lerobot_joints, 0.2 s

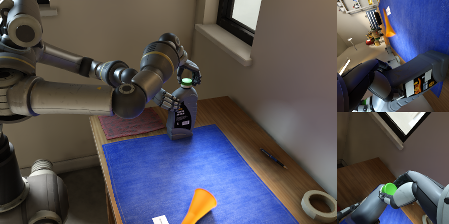R joints 115 30 -78 85 63 -75 45, 768 -76 246, 1 -1 -100, 98 20 1, 28, tips 32 24 102, 14 67 105, 2 62 104, -10 61 102, -23 71 92. L joints 79 24 -65 103 23 -42 -37, 722 -71 154, 90 -6 -42, 6 100 0, 49, tips 15 -14 104, 17 -76 106, 3 -75 106, -11 -75 102, -24 -73 91. Torso joints 163. Camera 317 -1032 787, 31 78 -54, 94 -34 5
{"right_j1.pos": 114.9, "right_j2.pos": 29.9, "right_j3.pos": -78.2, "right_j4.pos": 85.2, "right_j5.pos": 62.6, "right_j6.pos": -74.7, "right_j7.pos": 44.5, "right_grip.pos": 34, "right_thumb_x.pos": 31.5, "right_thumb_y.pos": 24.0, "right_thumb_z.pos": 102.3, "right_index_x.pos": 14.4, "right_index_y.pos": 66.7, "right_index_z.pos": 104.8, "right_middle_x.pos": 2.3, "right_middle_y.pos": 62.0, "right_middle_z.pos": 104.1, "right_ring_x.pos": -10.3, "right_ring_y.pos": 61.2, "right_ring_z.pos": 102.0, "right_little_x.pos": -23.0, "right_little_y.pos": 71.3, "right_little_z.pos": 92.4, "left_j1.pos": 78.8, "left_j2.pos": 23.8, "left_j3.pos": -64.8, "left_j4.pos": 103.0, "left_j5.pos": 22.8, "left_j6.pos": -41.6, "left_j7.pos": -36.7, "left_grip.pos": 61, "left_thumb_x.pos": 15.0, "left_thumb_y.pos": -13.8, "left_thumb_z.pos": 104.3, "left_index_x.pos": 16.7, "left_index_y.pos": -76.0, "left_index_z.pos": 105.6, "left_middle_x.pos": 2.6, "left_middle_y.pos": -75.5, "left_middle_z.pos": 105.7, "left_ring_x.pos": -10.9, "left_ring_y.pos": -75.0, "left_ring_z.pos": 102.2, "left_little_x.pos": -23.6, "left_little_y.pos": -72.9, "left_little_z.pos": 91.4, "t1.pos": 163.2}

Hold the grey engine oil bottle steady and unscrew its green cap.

{"right_j1.pos": 114.0, "right_j2.pos": 30.5, "right_j3.pos": -76.5, "right_j4.pos": 83.5, "right_j5.pos": 67.7, "right_j6.pos": -71.4, "right_j7.pos": 33.3, "right_grip.pos": 16, "right_thumb_x.pos": 12.1, "right_thumb_y.pos": 61.3, "right_thumb_z.pos": 81.8, "right_index_x.pos": 16.9, "right_index_y.pos": 41.7, "right_index_z.pos": 98.3, "right_middle_x.pos": 5.5, "right_middle_y.pos": 51.9, "right_middle_z.pos": 100.8, "right_ring_x.pos": -10.3, "right_ring_y.pos": 60.2, "right_ring_z.pos": 101.9, "right_little_x.pos": -22.9, "right_little_y.pos": 71.4, "right_little_z.pos": 92.3, "left_j1.pos": 79.3, "left_j2.pos": 24.4, "left_j3.pos": -65.7, "left_j4.pos": 102.7, "left_j5.pos": 24.7, "left_j6.pos": -39.8, "left_j7.pos": -38.1, "left_grip.pos": 43, "left_thumb_x.pos": 15.0, "left_thumb_y.pos": -57.8, "left_thumb_z.pos": 84.3, "left_index_x.pos": 17.3, "left_index_y.pos": -48.5, "left_index_z.pos": 101.7, "left_middle_x.pos": 3.9, "left_middle_y.pos": -59.6, "left_middle_z.pos": 103.2, "left_ring_x.pos": -10.4, "left_ring_y.pos": -69.3, "left_ring_z.pos": 102.0, "left_little_x.pos": -22.3, "left_little_y.pos": -69.4, "left_little_z.pos": 92.6, "t1.pos": 162.8}
